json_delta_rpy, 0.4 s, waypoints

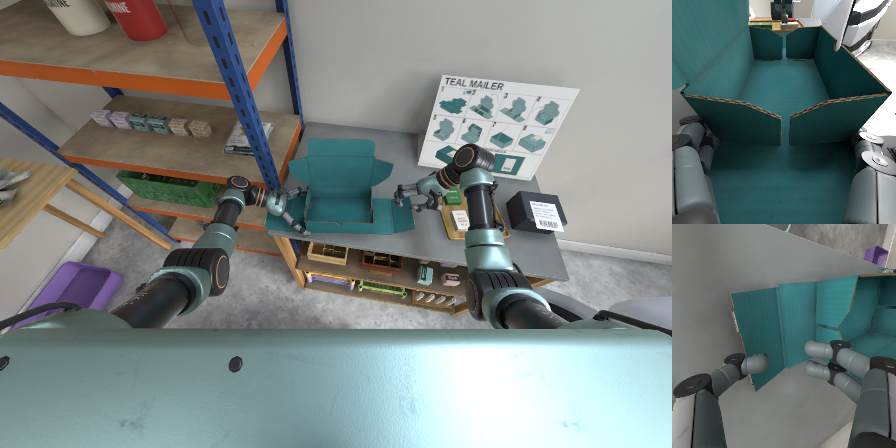R 546 -221 64, 4 48 -87, 6 87 48, 34, tips 0 -23 128, 12 28 131, -12 28 131. L 555 91 15, -2 -89 -45, -100 5 -5, 126, tips 0 80 142, 12 -79 142, -12 -78 144. Base. Head 0 60. Camera 120 1 687, 50 0 -87, 0 -100 0

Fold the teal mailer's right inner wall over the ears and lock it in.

{"right": {"position": {"x": -1.1, "y": -21.0, "z": -43.4}, "rotation": {"roll": -0.9, "pitch": 0.1, "yaw": -0.1}, "grip": 0.31, "thumb": {"thumb_x": 0.0, "thumb_y": -5.5, "thumb_z": 1.3}, "index": {"index_x": 0.0, "index_y": -0.1, "index_z": 0.6}, "middle": {"middle_x": 0.0, "middle_y": -0.2, "middle_z": 0.5}}, "left": {"position": {"x": -0.7, "y": -1.6, "z": -3.5}, "rotation": {"roll": 0.0, "pitch": -0.1, "yaw": 0.2}, "thumb": {"thumb_x": 0.0, "thumb_y": -20.0, "thumb_z": 7.0}, "index": {"index_x": 0.0, "index_y": 15.4, "index_z": 5.5}, "middle": {"middle_x": 0.0, "middle_y": 14.0, "middle_z": 5.0}}, "base": {"forward": 0.0, "left": -0.1, "turn_left": 0.0}}
